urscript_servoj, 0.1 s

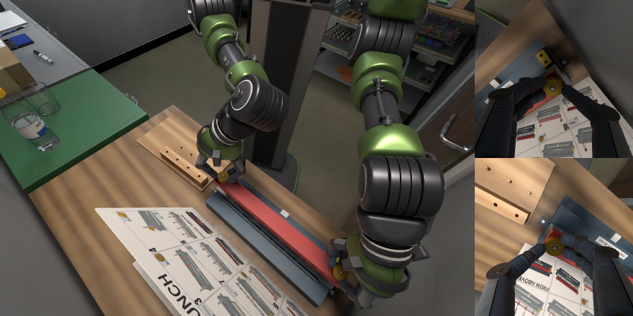R joints -35 11 85 -38 -108 -78, 469 -23 128, 0 2 -100, -25 97 2, 22, tips 0 -21 145, 12 18 147, -12 19 146. L joints 3 11 85 -15 -61 -156, 597 269 129, -2 -1 -100, 92 40 -2, 21, tips 0 20 146, 12 -19 147, -12 -18 147. Torso joints 812. Base. Camera 733 97 604, -55 -17 -82, -33 95 2
servoj([-0.6145, 0.1911, 1.4911, -0.6657, -1.8779, -1.3563]) # right
rq_move(210) # right
set_thumb([0.000, -0.021, 0.145]) # right
set_index([0.012, 0.018, 0.147]) # right
set_middle([-0.012, 0.019, 0.146]) # right
servoj([0.0467, 0.2001, 1.4845, -0.2580, -1.0568, -2.7205]) # left
rq_move(212) # left
set_thumb([0.000, 0.020, 0.146]) # left
set_index([0.012, -0.019, 0.147]) # left
set_middle([-0.012, -0.018, 0.147]) # left
set_torso([0.812])
set_base([0.000, 0.000, 0.0000])

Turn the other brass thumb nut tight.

servoj([-0.6199, 0.1719, 1.5174, -0.6800, -1.8065, -1.4628]) # right
rq_move(201) # right
set_thumb([0.000, -0.024, 0.145]) # right
set_index([0.012, 0.021, 0.147]) # right
set_middle([-0.012, 0.022, 0.146]) # right
servoj([0.0282, 0.2129, 1.4681, -0.3558, -1.1018, -2.5495]) # left
rq_move(204) # left
set_thumb([0.000, 0.023, 0.146]) # left
set_index([0.012, -0.022, 0.147]) # left
set_middle([-0.012, -0.021, 0.147]) # left
set_base([0.000, 0.000, 0.0001])
